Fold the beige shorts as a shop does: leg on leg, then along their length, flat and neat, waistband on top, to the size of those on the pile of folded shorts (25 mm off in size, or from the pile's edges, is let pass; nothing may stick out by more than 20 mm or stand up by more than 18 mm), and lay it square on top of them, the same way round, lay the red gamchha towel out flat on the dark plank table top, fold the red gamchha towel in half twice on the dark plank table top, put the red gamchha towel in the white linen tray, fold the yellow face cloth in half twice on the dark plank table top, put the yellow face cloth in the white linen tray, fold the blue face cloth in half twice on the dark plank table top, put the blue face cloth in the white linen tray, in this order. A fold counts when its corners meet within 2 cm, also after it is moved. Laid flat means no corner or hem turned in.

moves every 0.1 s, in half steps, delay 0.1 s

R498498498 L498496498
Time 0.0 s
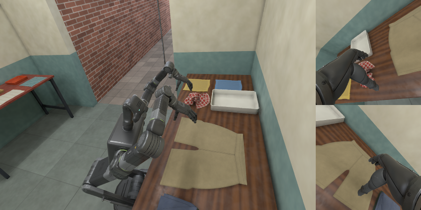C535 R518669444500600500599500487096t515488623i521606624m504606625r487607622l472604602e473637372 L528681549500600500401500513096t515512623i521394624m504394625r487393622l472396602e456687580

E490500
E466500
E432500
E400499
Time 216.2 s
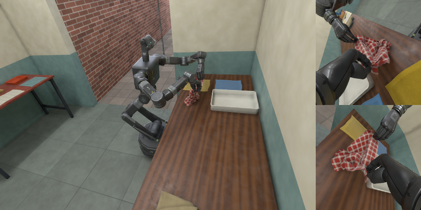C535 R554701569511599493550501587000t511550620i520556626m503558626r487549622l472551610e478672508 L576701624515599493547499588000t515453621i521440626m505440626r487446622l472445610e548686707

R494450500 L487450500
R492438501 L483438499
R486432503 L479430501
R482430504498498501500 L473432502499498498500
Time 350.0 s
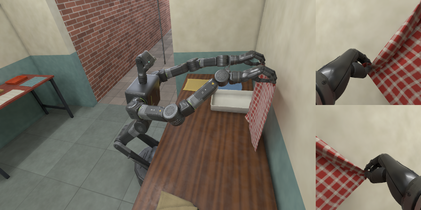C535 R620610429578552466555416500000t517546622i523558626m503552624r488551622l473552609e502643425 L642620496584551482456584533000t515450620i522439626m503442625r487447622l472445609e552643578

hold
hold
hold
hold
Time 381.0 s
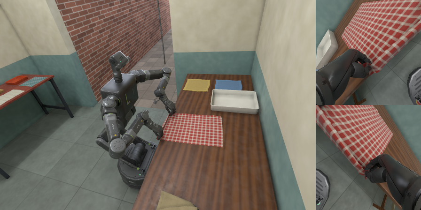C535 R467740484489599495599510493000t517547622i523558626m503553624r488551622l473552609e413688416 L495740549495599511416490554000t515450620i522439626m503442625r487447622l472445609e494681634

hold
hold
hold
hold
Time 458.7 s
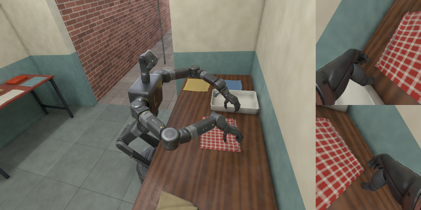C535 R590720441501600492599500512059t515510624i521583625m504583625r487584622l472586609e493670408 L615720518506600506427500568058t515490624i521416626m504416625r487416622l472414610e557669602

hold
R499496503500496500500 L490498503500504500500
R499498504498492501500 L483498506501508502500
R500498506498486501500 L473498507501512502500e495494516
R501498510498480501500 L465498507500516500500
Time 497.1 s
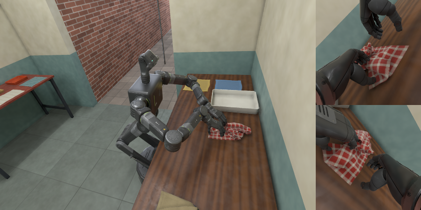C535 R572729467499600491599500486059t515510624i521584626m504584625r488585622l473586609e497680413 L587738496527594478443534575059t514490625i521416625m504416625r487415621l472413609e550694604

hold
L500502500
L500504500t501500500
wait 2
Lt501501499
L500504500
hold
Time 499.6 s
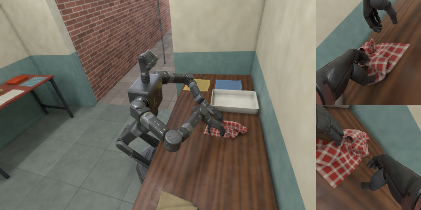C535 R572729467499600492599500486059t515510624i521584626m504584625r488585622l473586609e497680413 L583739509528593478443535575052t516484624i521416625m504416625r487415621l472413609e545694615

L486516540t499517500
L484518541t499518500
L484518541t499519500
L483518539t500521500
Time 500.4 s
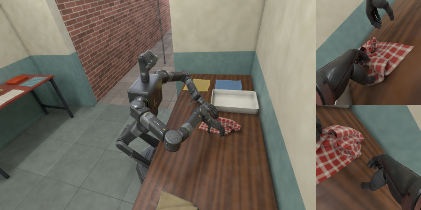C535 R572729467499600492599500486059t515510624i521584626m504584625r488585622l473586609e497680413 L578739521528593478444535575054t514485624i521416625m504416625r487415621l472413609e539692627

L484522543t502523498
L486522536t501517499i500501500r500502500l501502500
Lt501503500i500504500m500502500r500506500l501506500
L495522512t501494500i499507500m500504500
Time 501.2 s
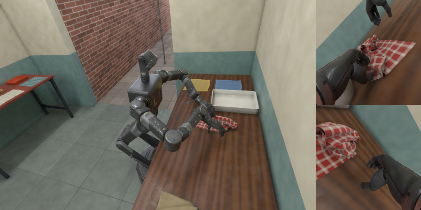C535 R572729467499600491599500486059t515510624i521584626m504584625r488585622l473586609e497680413 L575740529527594479443534575034t515474622i520426624m504423625r487425621l473423609e534690634

Lr500505500l500505500
Li500502500m500503500r500504500l500504500
R498500501501498502500 Lt500506502
R487500511499492503500 Lr500502500l500502500
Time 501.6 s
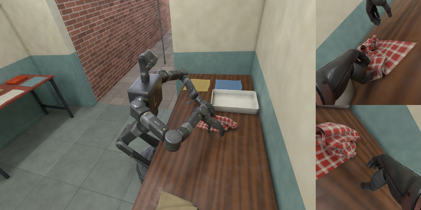C535 R572729467499600491599500486059t515510624i521584626m504584625r488585622l473586609e497680413 L575740529528594478443534575030t515473622i520428625m504428625r487432621l473430609e534690634

R473500526499482503500 Lr500502500l500502500
R455500542499470503500 Lm500501500
R444500554499464504500
R441500557499462504500 Lr500501500l500501500
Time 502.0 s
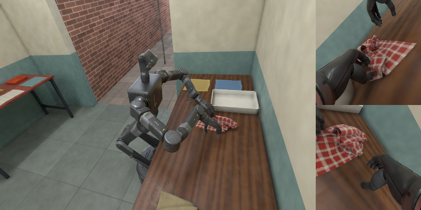C535 R566729473499600490600501501059t515510624i521584626m504584625r488585622l473586609e496680412 L575740528528594478443534575029t515474623i520429625m504429625r487434621l473432610e534690634

R443500556499462504500e499496496 Li501501500
R448502553499466504500e502494499
R453502549499468504500
R457502550501470504500 Lt501505501l500501500
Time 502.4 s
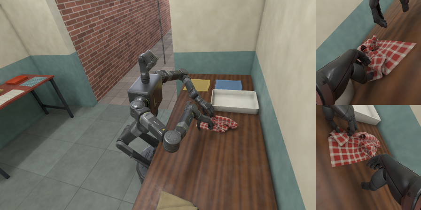C535 R555729484499599489597504525059t515510624i521584626m504584625r488585622l473586609e495680412 L575740528528594478443534575028t514473623i521430625m504430625r487435621l473432610e534690634

R462504546501474504500
R467504542501478502500
R474504538499480503500
R478506537499484503500
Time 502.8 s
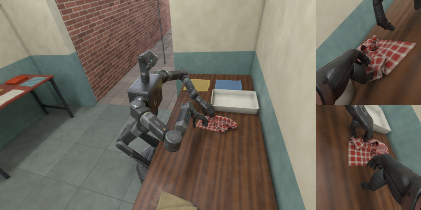C535 R547730492499599489591506541059t515510624i521584626m504584625r488585622l473586609e497680413 L575740528528594478443534575028t515473623i521430625m504430625r487435621l473433610e534690634

R484506535501486502500
R489508531501490502500
R496510527501492502500
R502520525
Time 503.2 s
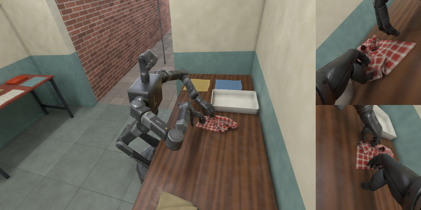C535 R545731499498599488587507549059t515510624i521584626m504584625r488585622l473586609e500682416 L575740529528594478443534575028t515473623i521430625m504430625r487435621l473433610e534690634

R505532522
R506538517e509520516
R504536511e506516511
R502524506
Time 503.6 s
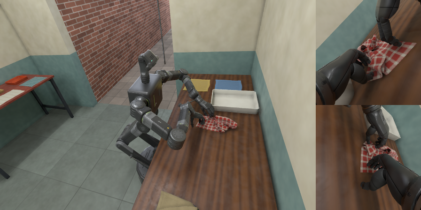C535 R545738503498599488586508550059t515510624i521584626m504584625r488585622l473586609e502685420 L575740529528594478443534575028t515473623i521430625m504430625r487435621l473433610e534690634

hold
hold
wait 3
R501500496
hold
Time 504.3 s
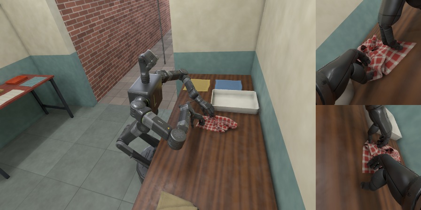C535 R545740504498599488586507550059t515510624i521584626m504584625r488585622l473586609e503686421 L575740529528594478443534575028t515473623i521430625m504430625r487435621l473433610e534690634

hold
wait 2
R502502499
R501504497
R499506498
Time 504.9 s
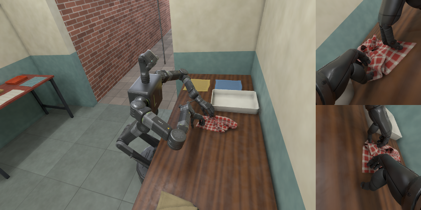C535 R546740504498599488586507550059t515510624i521584626m504584625r488585622l473586609e502686421 L575740529528594478443534575028t515473623i521430625m504430625r487435621l473433610e534690634

R499504498
R499504498
R499506498
hold
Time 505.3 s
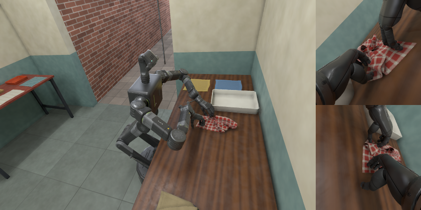C535 R546741504499599489586507550059t515510624i521583626m504584625r488585622l473586609e502687421 L575740529528594478443534575028t515473623i521430625m504430625r487435621l473433610e534690634

R499504498i500501499
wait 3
R499502496
R494504487
R489504478i501501501
R484502471
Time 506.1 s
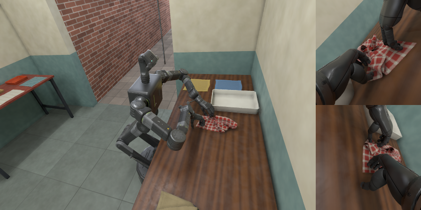C535 R546741503499599489586507550060t515510624i521585625m504584625r488585622l473586609e501687420 L575740529528594478443534575028t515473623i521430625m504430625r487435621l473433610e534690634

R484502470i500498501
R484504471
R486504471i499496500
R484502470i499495500
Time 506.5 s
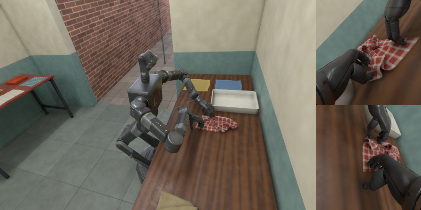C535 R543741498499599489586507550061t515510624i522587626m504584625r488585622l473586609e497687416 L575740529528594478443534575028t515473623i521430625m504430625r487435621l473433610e534690634

R484502470
R484502471i500496500
R486502471
R486502471i500497500
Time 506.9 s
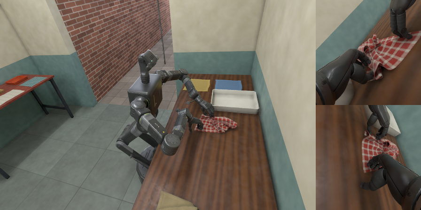C535 R540741493499599489586507550060t515510624i521584626m504584625r488585622l473586609e492686411 L575740529528594478443534575028t515473623i521430625m504430625r487435621l473433610e534690634

R484502471
R484502471
R487502473
R491502480
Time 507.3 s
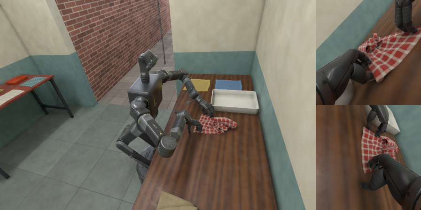C535 R537741488499599489586507550059t515510624i521583625m504584625r488585622l473586609e487685408 L575740529528594478443534575028t515473623i521430625m504430625r487435621l473433610e534690634

hold
Ri500499500
hold
hold
R498502492
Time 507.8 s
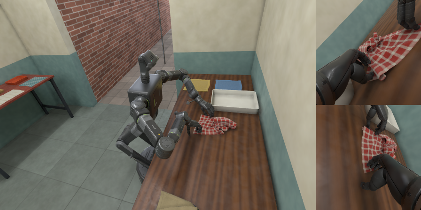C535 R536741486499599489586507550059t515510624i521583625m504584625r488585622l473586609e485685406 L575740529528594478443534575028t515473623i521430625m504430625r487435621l473433610e534690634

R497502484
R495502478i500499500
R494502475
R493502473
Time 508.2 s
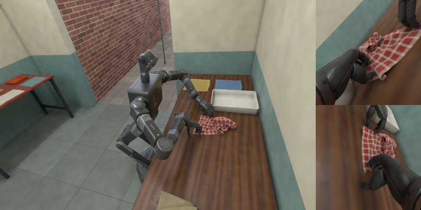C535 R535741483499599489586507550059t515510624i521583625m504584625r488585622l473586609e483684405 L575740529528594478443534575028t515473623i521430625m504430625r487435621l473433610e534690634

R494502475
R494502475i500499500
R494502475
R495502472 Lt500508502i500496501m500496501r500491500l500490500
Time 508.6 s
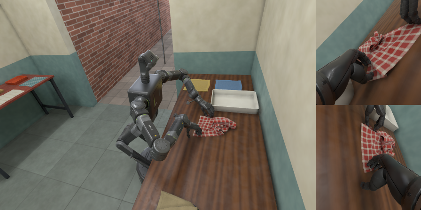C535 R534741479499599489586507550059t515510624i521584625m504584625r488585622l473586609e479683402 L575740529528594478443534575028t515473623i521430625m504430625r487435621l473433610e534690634

R496502474i499500500 Lt501515502i500491501m500491501r500485500l500487500
R501500504500500500500 L500500500t501523501i500487500m500487500r500488501l500485500
L500500500t501526501r500489500
Lt501526500l500494499
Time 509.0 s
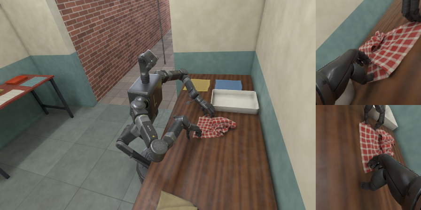C535 R534741477499599489586506550059t515510624i520583625m504584625r488585622l473586609e475682400 L575739528528594478443534575047t514481624i521419625m504419625r487421622l472418610e534690634

Lt502521499m500499500
Ri501501500 Lt502519499
Lt502517499l500499500
hold
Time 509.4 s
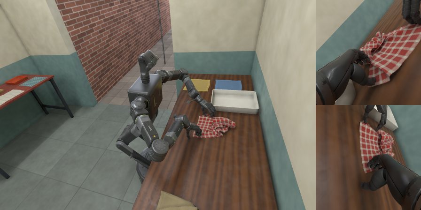C535 R534741477499599489586507550059t515510624i521583625m504584625r488585622l473586609e477683401 L575738528528594478443534575060t515491624i521416625m504416625r487415622l472414609e535689634

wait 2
R499500498
R499500492
R499502485 Lt502513499
R498502482 Lt502512499
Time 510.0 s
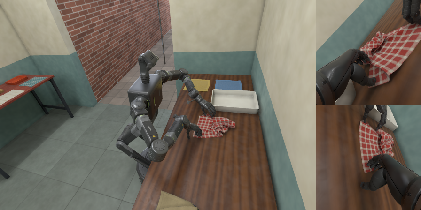C535 R534741476499599489586507550060t515510624i521584625m504584625r488585622l473586609e476682401 L575738528528594478443534575060t515492624i521416625m504416625r487415622l472414609e535689634

R498502480 Lt502510499
R498502480
R500502481 Lt502508499
R500502481
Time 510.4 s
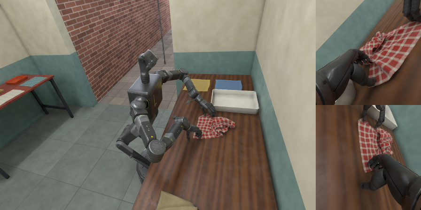C535 R533741473499599489586506551060t515510624i521585625m504584625r488585622l473586609e473681399 L575738528528594478443534575060t515491623i521416625m504416625r487415622l472414609e535689634

R500502479 Lt503507499
R498502480 Lt503506500
R498502480i499498500 Lt503504500
R498502480
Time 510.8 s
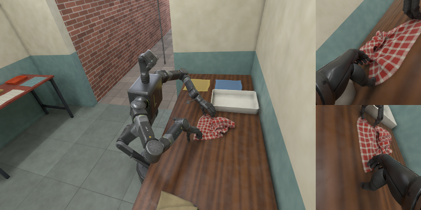C535 R533741469499599489586506551060t515510624i521585625m504584625r488585622l473586609e470680398 L575739528528594478443534575059t515491623i521416625m504416625r487415622l472414609e535689634

R498502482
R500502487
Ri500497500 Lt503504500
hold
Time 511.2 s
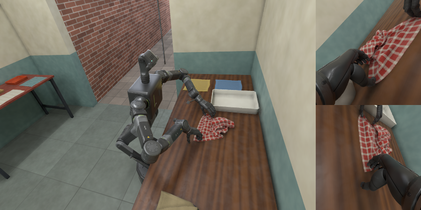C535 R533741467499599489586506551060t515510624i521585625m504584625r488585622l473586609e467679397 L575739528528594479443534575059t515490622i521416625m504416625r487415622l472414609e535689634

Lt503503501
Lt503501501
R499500498 L498510501500500500500t501501502i500501500r500503500l500503500
R499494498500502500500 L499510503503500501500t500492502i499506500m500503500r500507500l500506500
R502486499500506500500 L499512503504500505500t501480499i499513499m500507499l500506500
R504478501501508497500i500500501 L497512505506502506500t502468493i499518497m500511498r500505500l500505500
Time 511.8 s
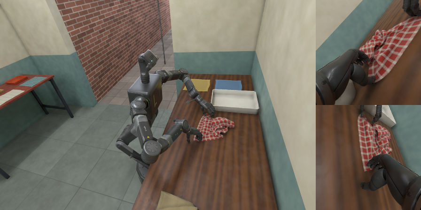C535 R533741467499599489587506550059t515510624i521582625m504584625r488585622l473586609e467679397 L575739529527594480443532576050t515484624i521420625m504418625r487420622l472418609e535689634

R505474503501510497500i500501500 L497508505508502506500t503469491i500519497m500512498r500506500l500506500
R504474501501512497500i500501500 L497502505508502506500t502481494i500514498m500511499r500509500l500509500
R505480503501512497500 L495500504506502504500t501495499i500506500
R505488503501512497500i500501500 Lt499510505i500496502m500500501r500502500l500501500
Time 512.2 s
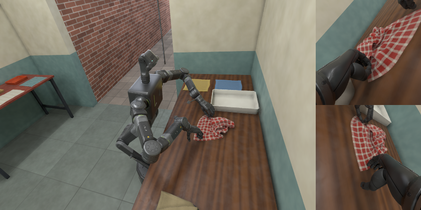C535 R534736467500600490590505543059t515510624i521583625m504584625r488585622l473586609e467678396 L574741530522596485443526578000t518452616i521441622m504432623r487429622l472427609e536688633

R508494504501514497500 L499500503501500502500t498523507i500488502m500494501r500496500l500496500
R509498503499516498500 Lt498526506i500486502m500493502r500495500l500495500
R512500505499518498500
R515500506500520500500 L498500501t499512502
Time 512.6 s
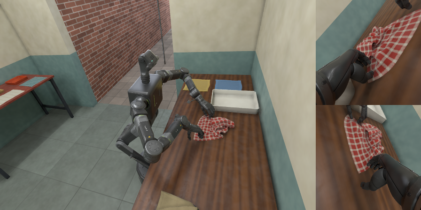C535 R536735467500600490594503534059t515510624i521584625m504584625r488585622l473586609e469679397 L574741530521597485443525578029t516472623i521428625m504427625r487426622l472424609e536687633

R518500509500522500500 Lt499511502m500499500
R520498510499524498500 Lt499511502
R520498510499524498500 Lt500511502
R520500510499524498500 Lt500512501
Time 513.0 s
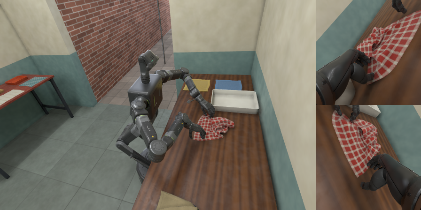C535 R540735469499600491598502519059t515510624i521584625m504584625r488585622l473586609e474682400 L574740530521597485443525578035t515476624i521426625m504426625r487426622l472424609e536687633

R520500510499522498500e535508518 Lt500512501
R520500510499522498500e533506519 Lt500512501
R520498510501522497500 Lt500512501
R518498511501520497500 Lt500512501
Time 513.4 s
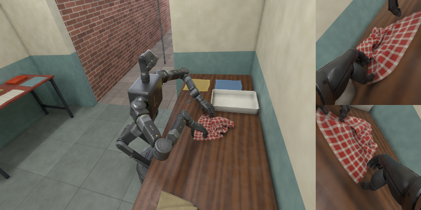C535 R544735471499600491600501504059t515510624i521584625m504584625r488585622l473586609e481684404 L574740530521597485443525578037t515479624i521426625m504426625r487426622l472424609e537687633

R516500510500518500500
R513500506500514500500 Lt500512501
R510500505500510500500
R506498504499508498500
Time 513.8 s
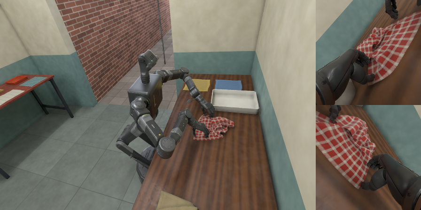C535 R547736472498600492600501492059t515510624i521584625m504584625r488585622l473586609e486686407 L574740530521597485443525578038t515480624i521426625m504426625r487426622l472424609e537686633

R503500503 L497508503503500501500
R502504499 L499510503505500503500
R500508500 L499510503508500506500t500512501
R498510501 L500512500511500509500
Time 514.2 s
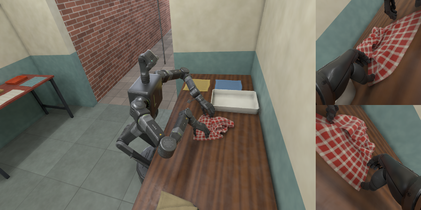C535 R548736473499600491599500489059t515510624i521584625m504584625r488585622l473586609e488687408 L574740530520597487443523579039t515480624i521426625m504426625r487426622l472424609e537686632

R498514501 L500512500514500510500
R500518500 L500514500519500513500
R500518500 L498514501519500513500
R498514501 L499514503516500512500t500509500
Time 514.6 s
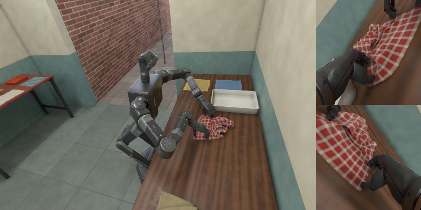C535 R548739473499600491599500489059t515510624i521584625m504584625r488585622l473586609e487688409 L575741529513599497442510581041t515482625i521426625m504426625r487426622l472424609e541685629

R498508501 L499512503511500507500
hold
Lt501499500i500501500m500501500r500504500l500503500
Lt501490499i500503500m500502500r500505500l500505500
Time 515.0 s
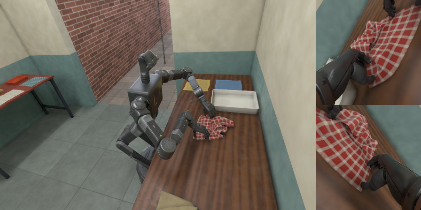C535 R548741473499600491599500490059t515510624i521584625m504584625r488585622l473586609e487690409 L575741529509600503442503581043t514484625i521427625m504426625r487426622l472424609e544684625

Lt501484497i500506499m500503499
Lt501484497i500507499m500504499r500503500
Lt501492499r500503500l500503500
L497506503501498502500t500501501i500502500r500503500l500504500
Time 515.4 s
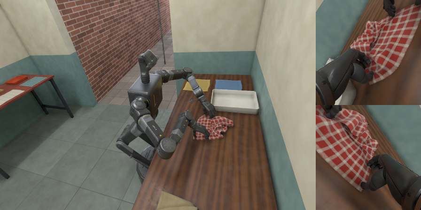C535 R548741473499600491599500490059t515510624i521584625m504584625r488585622l473586609e487690409 L575742529509600502442504581024t515469622i520431624m504430624r487431622l472429609e544684625

R498502501 Lt500504502m500501501r500503500
R498504501 L497508503t500504502r500503500l501503500
R498508501 Lt500503501
R500508500 Li501502501m500501500r500502500l500502500
